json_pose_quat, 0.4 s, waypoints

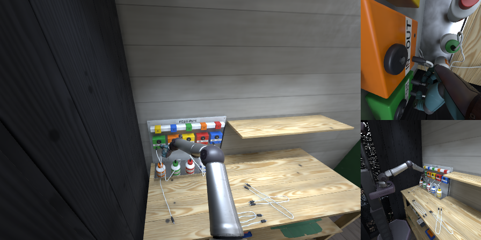R 809 203 243, 54 82 -21, 0 -25 -97, 14, tips 18 27 106, 17 67 108, 6 43 76, -10 41 65, -22 40 58. Base. Camera 34 142 925, 87 -11 -47, -13 -99 0
{"arm": {"position": [0.809, 0.203, 0.243], "rotation": [0.589, -0.758, 0.172, -0.221], "gripper": 0.014, "thumb": [0.018, 0.027, 0.106], "index": [0.017, 0.067, 0.108], "middle": [0.006, 0.043, 0.076], "ring": [-0.010, 0.041, 0.065], "little": [-0.022, 0.040, 0.058]}, "base": [0.000, 0.000, 0.000]}

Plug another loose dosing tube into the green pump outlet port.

{"arm": {"position": [0.753, 0.174, 0.250], "rotation": [0.590, -0.757, 0.172, -0.221], "index": [0.017, 0.066, 0.108], "middle": [0.006, 0.044, 0.076], "ring": [-0.010, 0.040, 0.066], "little": [-0.021, 0.039, 0.060]}}
